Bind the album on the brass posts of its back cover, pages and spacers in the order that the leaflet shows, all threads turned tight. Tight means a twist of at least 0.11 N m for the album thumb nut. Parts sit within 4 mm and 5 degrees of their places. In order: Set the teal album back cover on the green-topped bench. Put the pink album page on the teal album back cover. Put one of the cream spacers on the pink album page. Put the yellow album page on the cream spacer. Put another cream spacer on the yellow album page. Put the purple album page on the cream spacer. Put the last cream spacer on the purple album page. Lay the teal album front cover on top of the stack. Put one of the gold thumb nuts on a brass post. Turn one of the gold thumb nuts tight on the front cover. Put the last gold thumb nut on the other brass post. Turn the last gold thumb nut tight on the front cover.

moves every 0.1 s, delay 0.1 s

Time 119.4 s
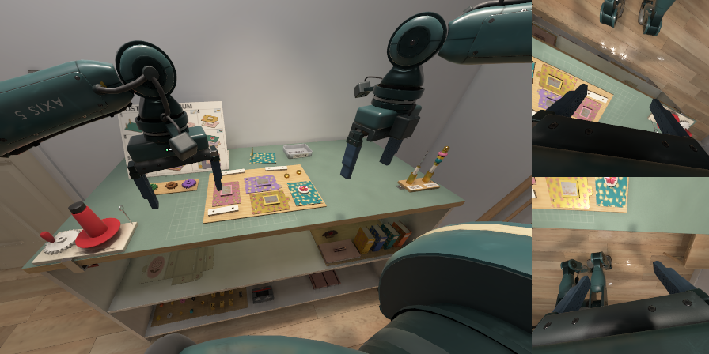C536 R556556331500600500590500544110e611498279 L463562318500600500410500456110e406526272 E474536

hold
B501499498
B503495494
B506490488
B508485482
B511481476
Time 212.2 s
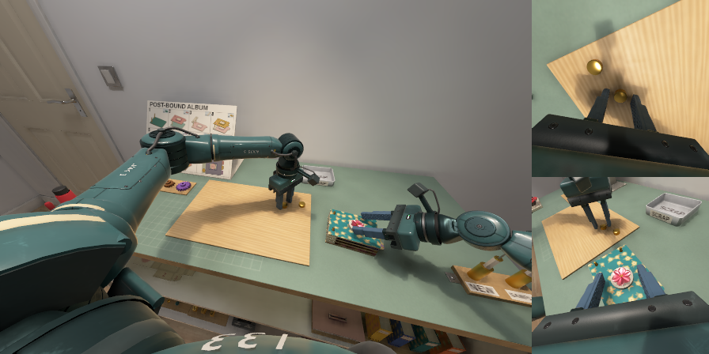C536 R567601333439556556568500574058e627552235 L518610362500600500427500432038e447548338 E529536

R498504502 L500503500
hold
hold
hold
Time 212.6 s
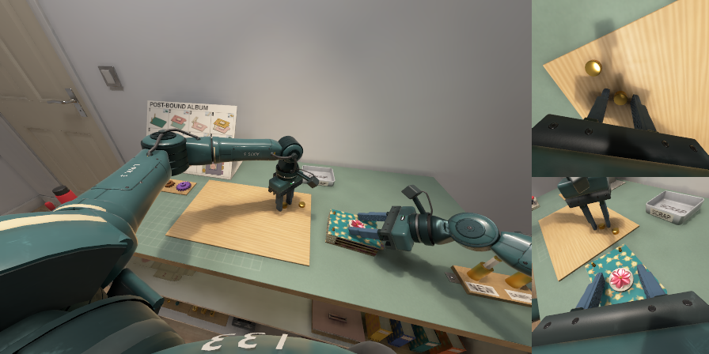C536 R567602334439556556568500573058e627553236 L518612362500600500427500432038e447548338 E529536

R500500500500500500460 L500502500500500500462
R500500500500501500460
R500500500500501500460 L500502499
R500500500500500500460
R500500500500500500490
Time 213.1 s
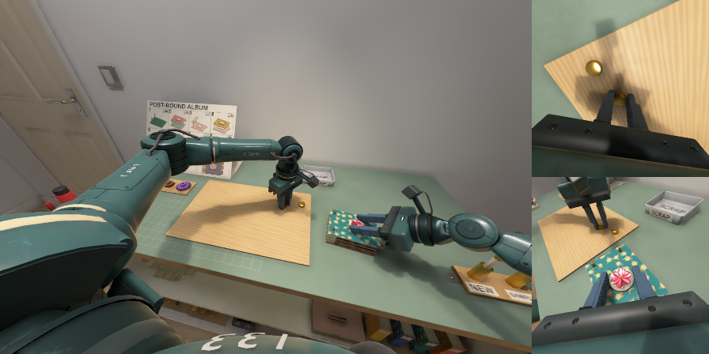C536 R566602334439556557568500573040e627553236 L518612362500600501427500432021e447548338 E529536

R500500500500500500490
R500500500500500500490 L500498499
L500491499
L502480499500498500500
L504472496500494500500
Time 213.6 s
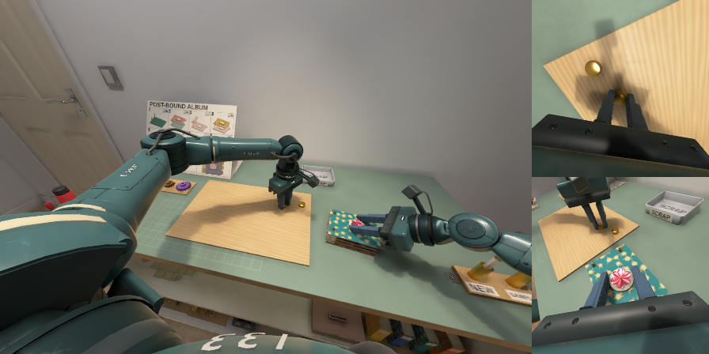C536 R566602334439556557568500573040e627553236 L518609362500600500427500432021e447547338 E529536

L507473493500486500500
L510480489500476500500
L512488486500468500500
L514493485500465500500e510495502
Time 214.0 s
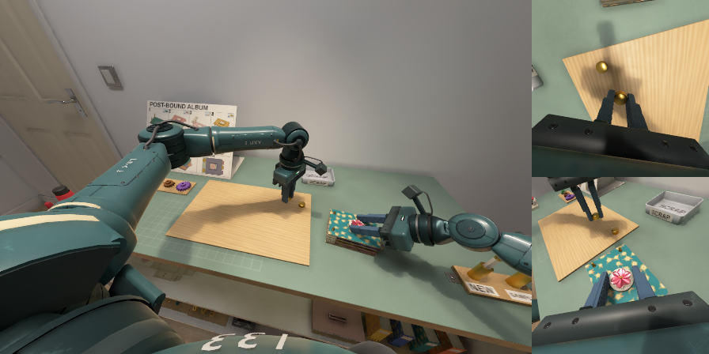C536 R566602334439556557568500573040e627553236 L521600358500600500447500415021e449543339 E529536

L515497484500464500500e511496501
L515499483500465500500e513498500
L514500483500464500500e511499500
L515500484500464500500
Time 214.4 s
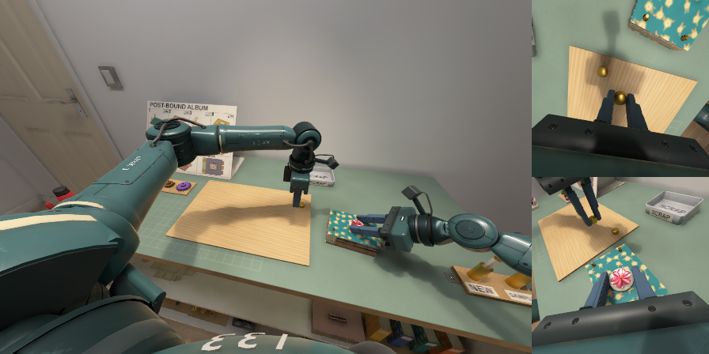C536 R566603334439556557568500573040e627553236 L527599351500600500495500400021e454542339 E529536

L515500484500464500500
L515500483500465500500
L514500484500464500500
L515500484500464500500
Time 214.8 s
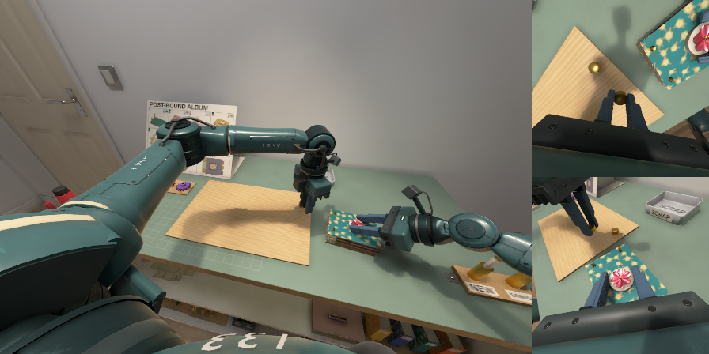C536 R566602334439556557568500573040e627553236 L533598345500600500545500411021e459542339 E529536

L515500484500464500500
L515500483500465500500
L515500483500465500500
L515500484500464500500
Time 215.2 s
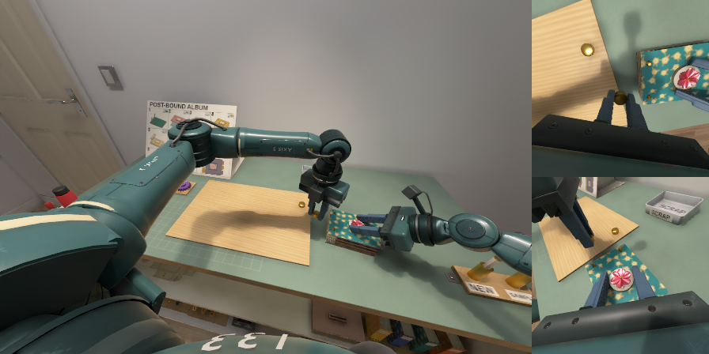C536 R566602334439556557568500573040e627553236 L540598338500600500584500445021e466543338 E529536

L514500484500464500500
L514500484500465500500
L514500484500465500500
L515500484500466500500
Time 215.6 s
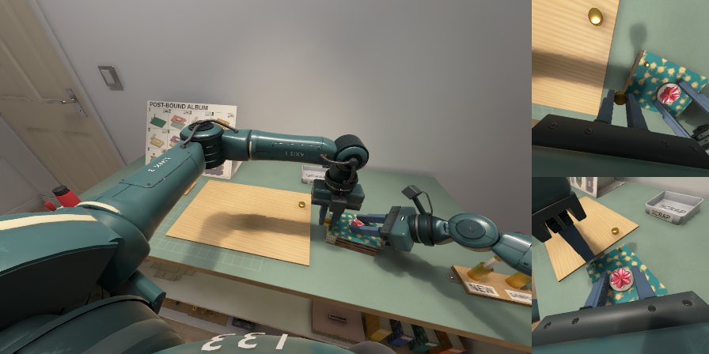C536 R566602334439556557568500573040e627553236 L546599331500600500600500494021e472543337 E529536

L513500486500470500500e515497497
L510500489500476500500e512496496
L507499492500483500500
L503500496500490500500
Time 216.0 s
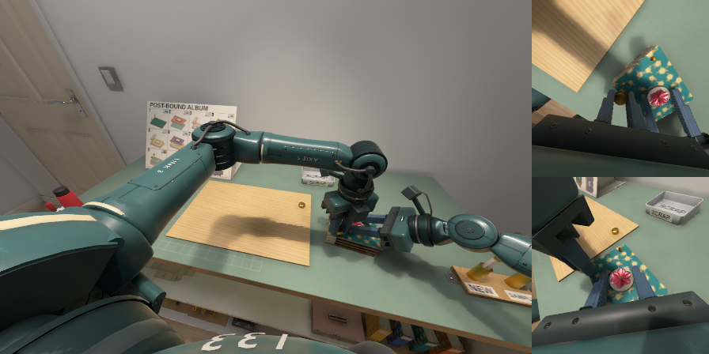C536 R566603334439556557568500573040e627553236 L551599326500600500594500533021e477542336 E529536

L501499499500495500500
L500500500
hold
hold
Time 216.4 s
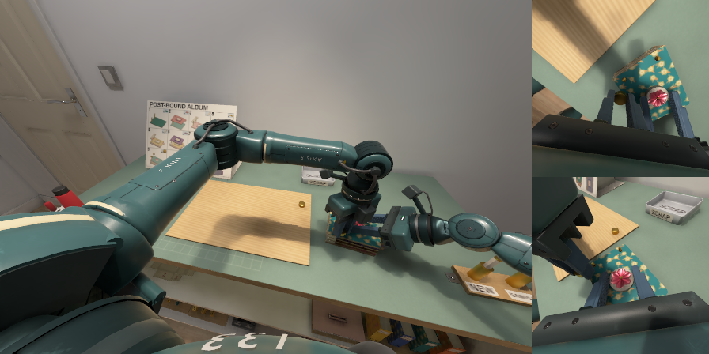C536 R566602334439556557568500573040e627553236 L552598325500600500592500539021e478542336 E529536

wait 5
L499500503
L497500507
L496501510
L496502511
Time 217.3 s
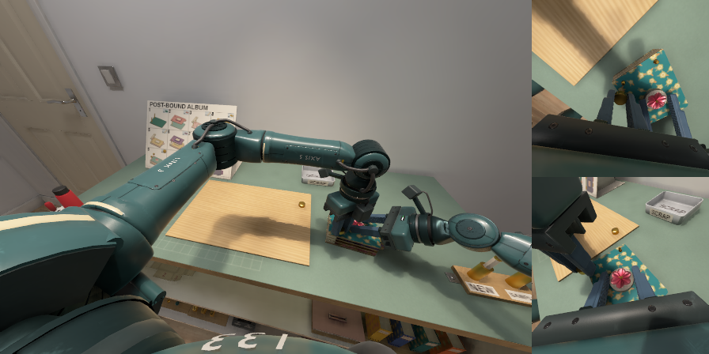C536 R566602334439556557568500573040e627553236 L551598327500600500592500539021e477542336 E529536

L496503510
L496503509
L498503505
L500504502
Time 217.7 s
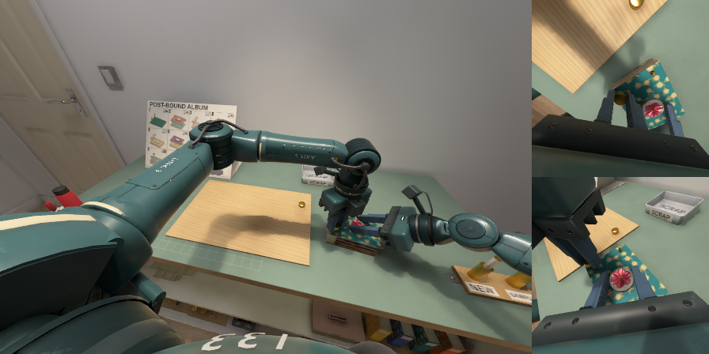C536 R566602334439556557568500573040e627553236 L549600331500600500592500539021e474542337 E529536

L500504500
L500503500
L500503500
L500504500
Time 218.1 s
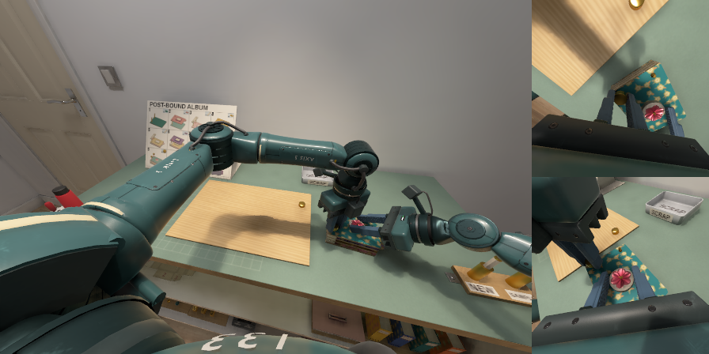C536 R566602334439556557568500573040e627553236 L549601331500600500592500539021e475543337 E529536

hold
L500502500
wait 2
L500502500500521500500
L500502500500543500500
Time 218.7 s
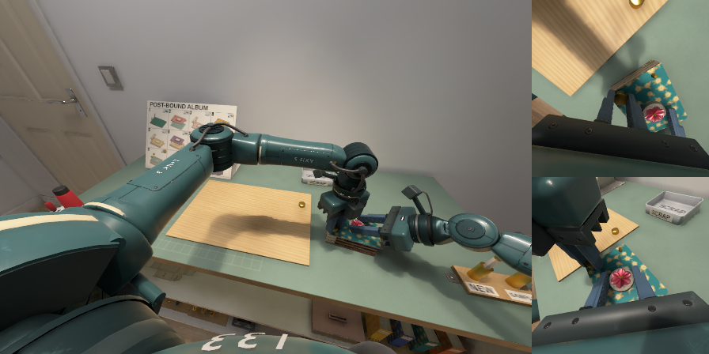C536 R566602334439556557568500573040e627553236 L549602331500600500593500537021e475544337 E529536

L500502500500553500500
L500502500500554500500
L500502500500554500500
L500502501500554500500
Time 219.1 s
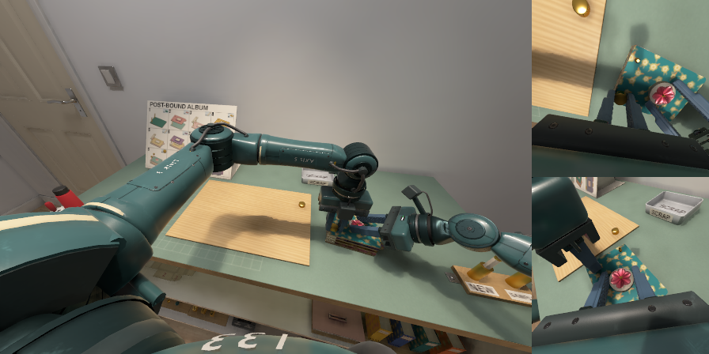C536 R566602334439556557568500573040e627553236 L549602331500600500593500464021e475544337 E529536

L500502501500554500500
L500502501500554500500
L500502501500554500500
L500501501500554500500
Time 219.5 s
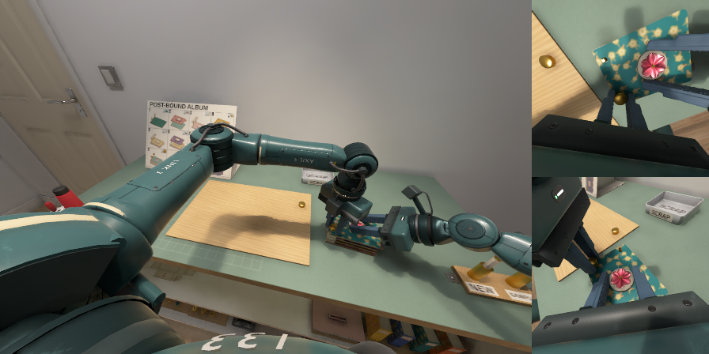C536 R566602334439556557568500573040e627553236 L549602331500600500542500409021e475544337 E529536

L501501501500554500500
L501501501499555500500
L501501500499554500500
L500502500500553500500
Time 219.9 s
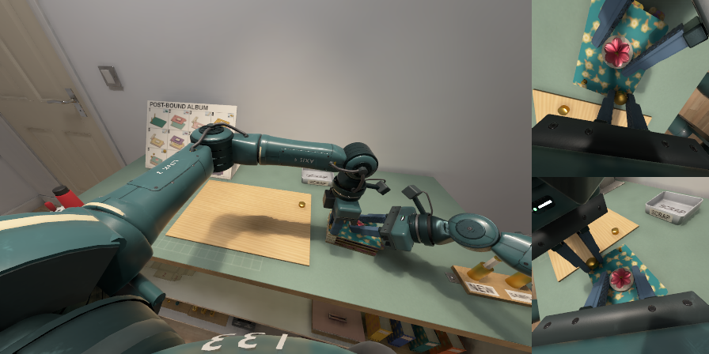C536 R567602334440556557569500573040e627553236 L549602331500600500475500403021e475544337 E529536

L501502500500553500500
L501501500499554500500
L501501500499554500500
L500501500499553500500
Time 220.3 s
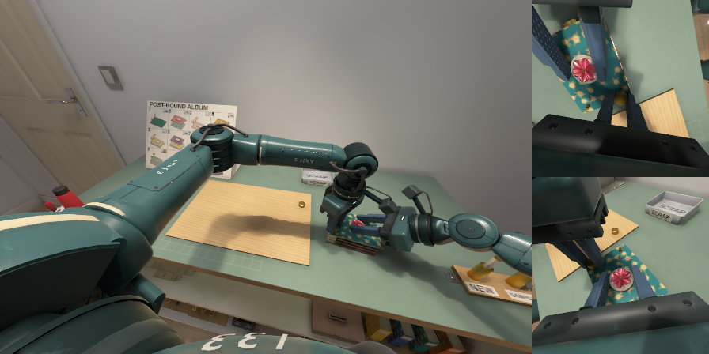C536 R566602334440556557569500573040e627553236 L549602331500600500410500457021e475544337 E529536

L500501500500554500500
L500501500500554500500
L500501499499554500500
L500501499499553500500e500497500
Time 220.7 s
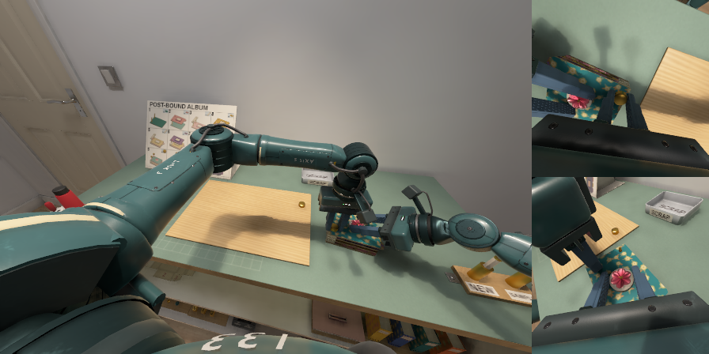C536 R566602334439556557569500573040e627553236 L549602331500600500405500532021e475544337 E529536

L500501499500553500500
L500501499500554500500
L500501499500554500500
L500501499499550500500
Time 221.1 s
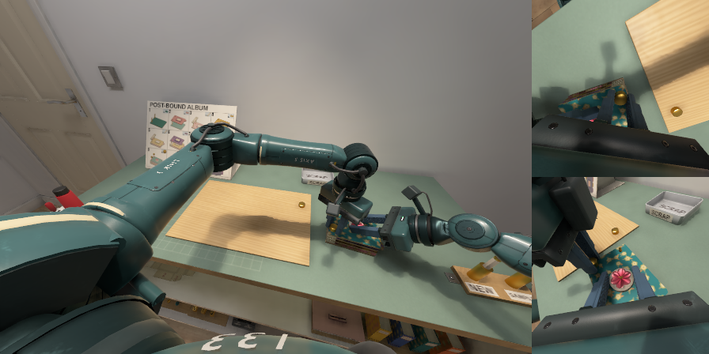C536 R566603334439556557568500573040e627553236 L549602331500600500455500589021e475544336 E529536

L500501499499532500500
L500501500500512500500
hold
hold
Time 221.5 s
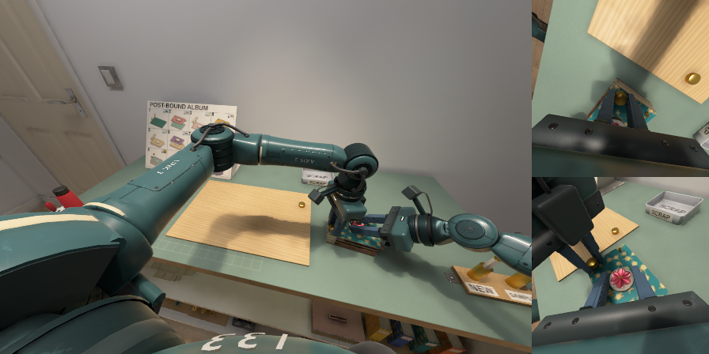C536 R566603334439556557568500573040e627553236 L550602331500600500491500600021e475544336 E529536

L500501500500500500510
L500501500500500500509
hold
hold
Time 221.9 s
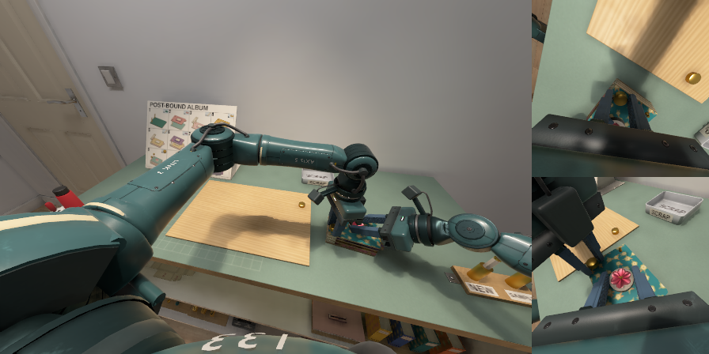C536 R566603334439556557568500573040e627553236 L549603331500600500492500600030e475544336 E529536

L500500500500488500500
L500499500500467500500
L500499500500452500500
L500499500500447500500
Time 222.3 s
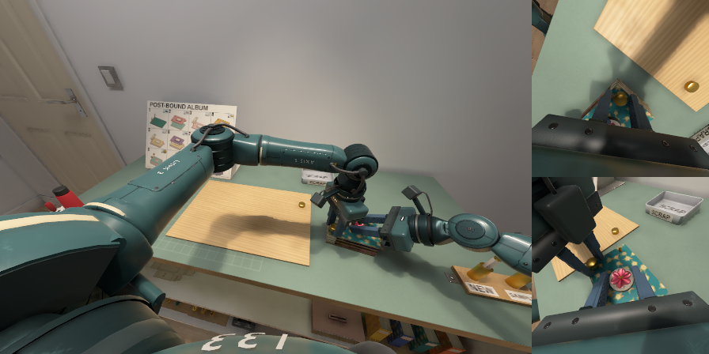C536 R566603334439556557568500573040e627553236 L549603331500600500462500593030e475544336 E529536

L500500500500446500500
L500500500500446500500
L500500500500446500500
L499500500500447500500
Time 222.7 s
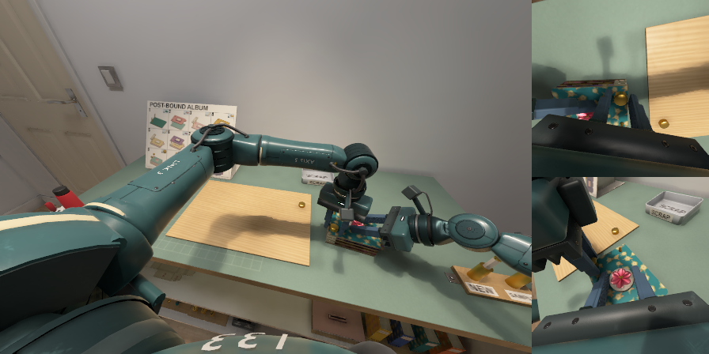C536 R566603334439556557568500573040e627553236 L550602331500600500408500540030e475544336 E529536

L499500500500447500500
L500500500500446500500e501497500
L500500500500446500500
L500500500500446500500
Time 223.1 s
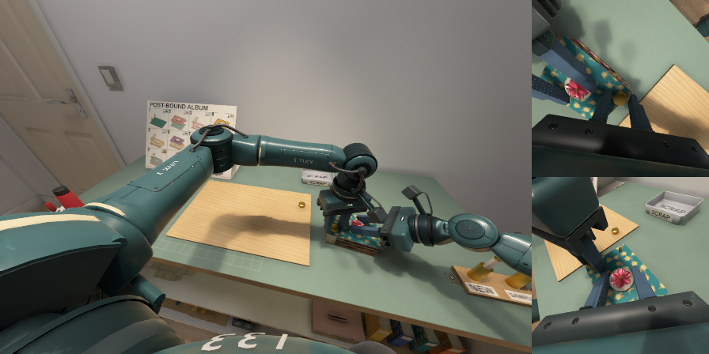C536 R566603334439556557568500573040e627553236 L549602331500600500407500464030e475544337 E529536

L500500500500447500500
L500499500500447501500
L500499500500446501500
L500500500501446500500
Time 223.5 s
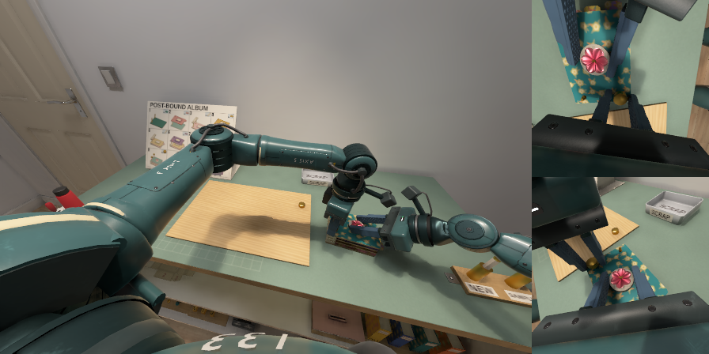C536 R566603334439556557568500573040e627553236 L549602331500600500458500409030e475544336 E529536

L500500500501446500500
L500500500500447500500
L500500500500447500500
L500500500500446500500e501497500
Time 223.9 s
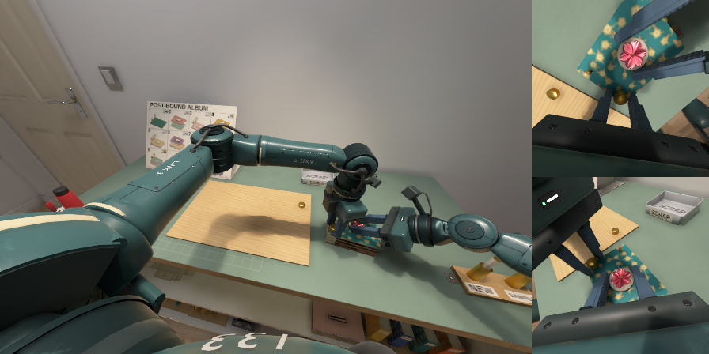C536 R566603334439556557568500573040e627553236 L549602331500600500534500406030e475545337 E529536

L500500500500446500500
L500499500500446500500
L500499500500446500500
L500500500500447501500
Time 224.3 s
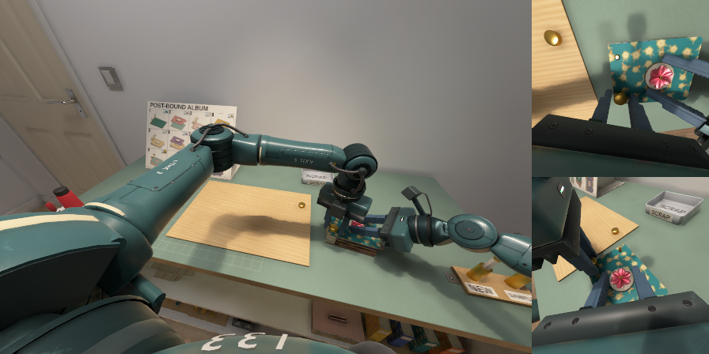C536 R563604332440556557569500573040e623554234 L545603329500600500590500457030e471545335 E529536

L500500500500447501500
L500500500500446500500
L500500500501446500500
L500500500500446500500
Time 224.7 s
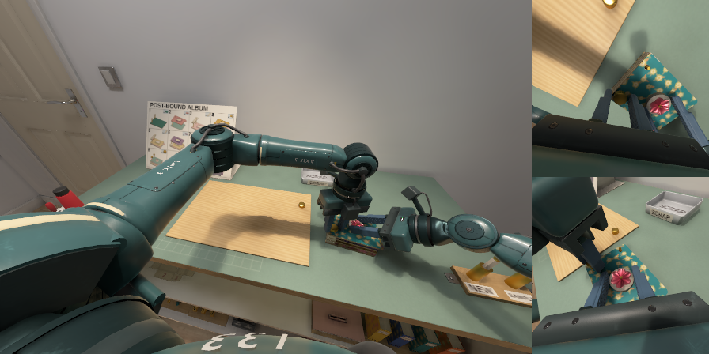C536 R563604332440556557569500573040e623554234 L545603329500600500595500532030e471545335 E529536

L500500500500447500500
L500500500500447501500e501496500
L500500500500458501500
L500499500500478500500
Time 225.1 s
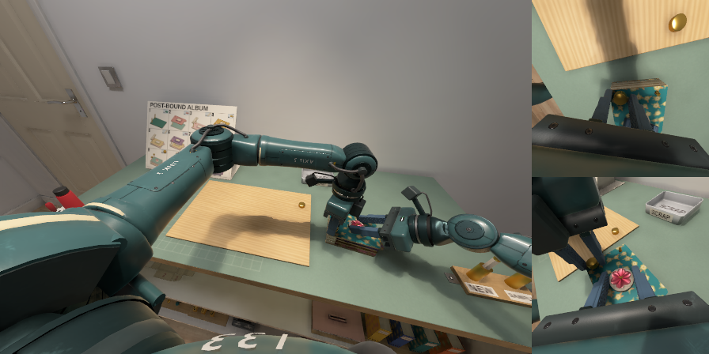C536 R566603334439556557568500573040e627553236 L549602331500600500546500589030e475544336 E529536

L500499500
hold
hold
L500500500500500500470
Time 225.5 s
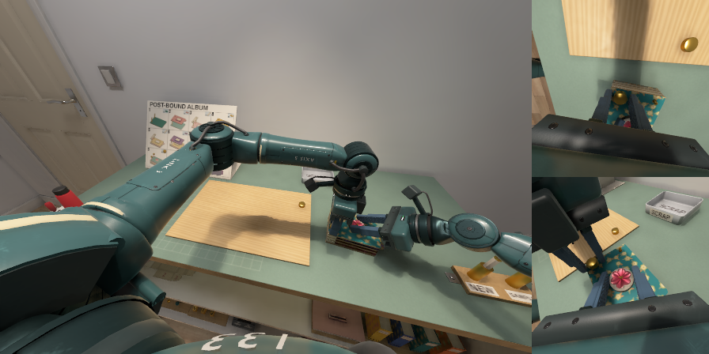C536 R566602334439556557568500573040e627553236 L549602331500600500536500593030e475543337 E529536

hold
hold
hold
L500500500500512500500
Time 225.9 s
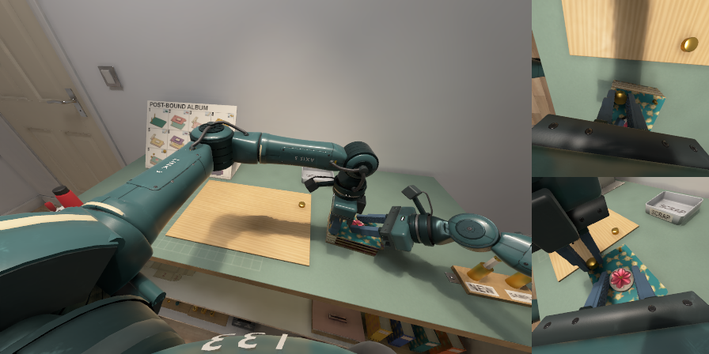C536 R566602334439556557568500573040e627553236 L549602331500600500536500593020e475543337 E529536

L500500500500533500500
L500500500500548500500
L500500500500553500500
L500500500500553500500
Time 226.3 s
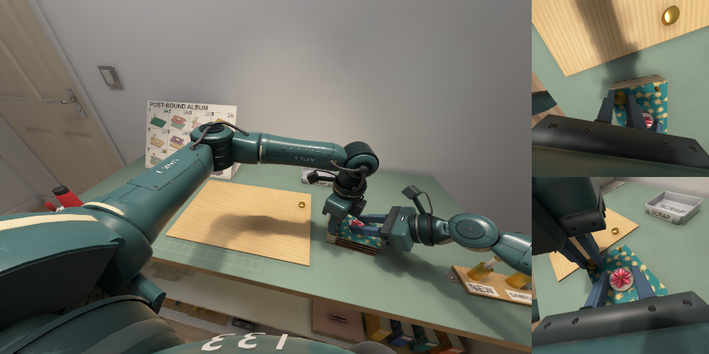C536 R566602334439556557568500573040e627553236 L549602331500600500582500558020e475543336 E529536

L500500500500554500500
L500500500500554500500
L500500500499554500500
L500500500499553500500
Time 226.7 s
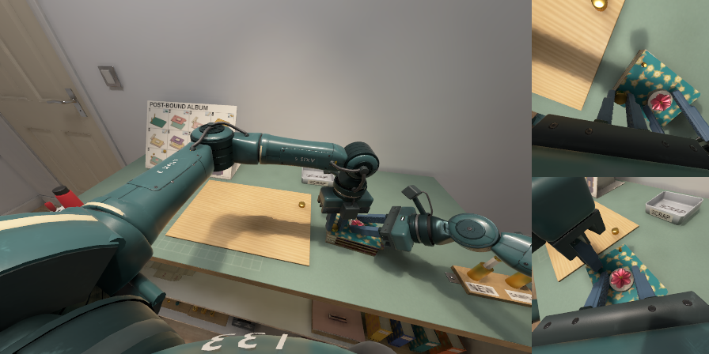C536 R566602334439556557568500573040e627553236 L549602331500600500599500484020e475543336 E529536

L500500500500554500500
L500500500500554499500
L500500500500554499500
L500500500500554500500
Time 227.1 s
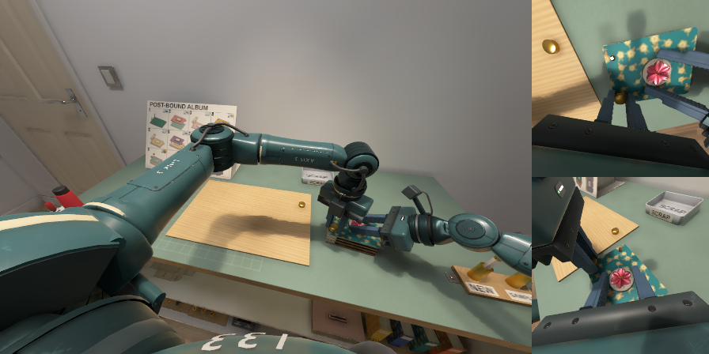C536 R566602334439556557568500573040e627553236 L549602331500600500559500419020e475544336 E529536

L500500500499554500500
L500500500499553500500
L500500500499553500500
L500501500499554500500
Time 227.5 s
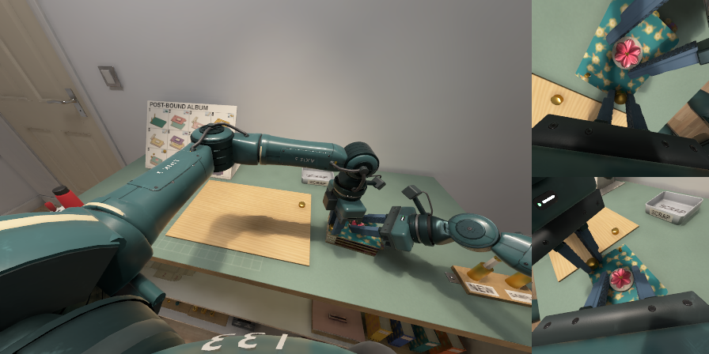C536 R566602334439556557569500573040e627553236 L549602331500600501486501401020e475544336 E529536

L500501500499554500500
L500501500499554500500
L500500500499554500500
L500500500499554500500
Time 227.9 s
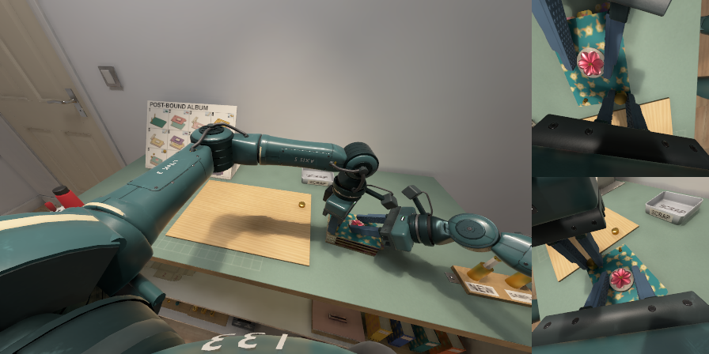C536 R566602334439556557569500573040e627553236 L549602331500600501426501433020e475544337 E529536

L500500500499553500500
L500501500499553500500
L500500500500554500500e501496500
L500500500500554500500
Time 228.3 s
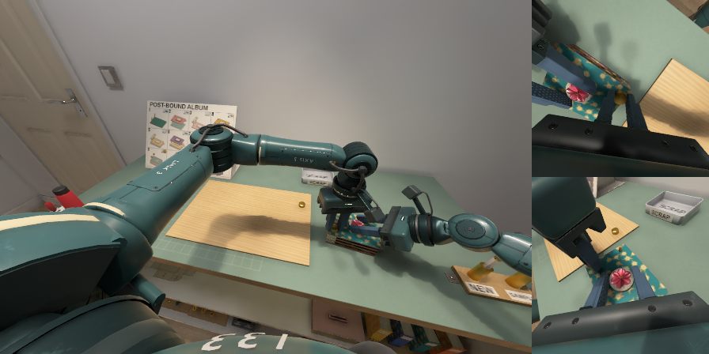C536 R566602334439556557569500573040e627553236 L549602331501600500401501513020e474544337 E529536

L500500500500554500500
L500500500500553500500
L500500500500553500500
L500500500500554500500
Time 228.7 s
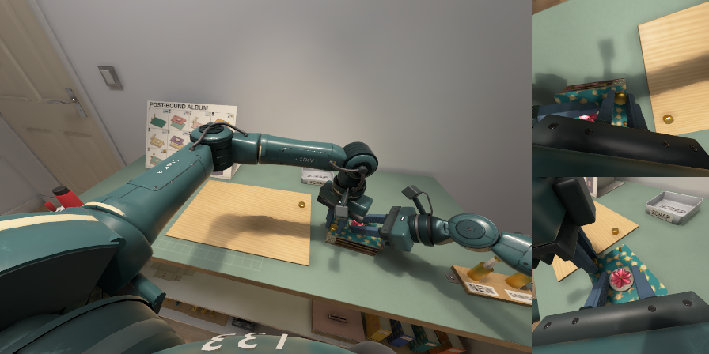C536 R566602334439556557568500573040e627553236 L549602331500600500438500579020e475544337 E529536

L500500500500554500500
L500500500500542500500
L500500500500521500500
L500500500500506500500
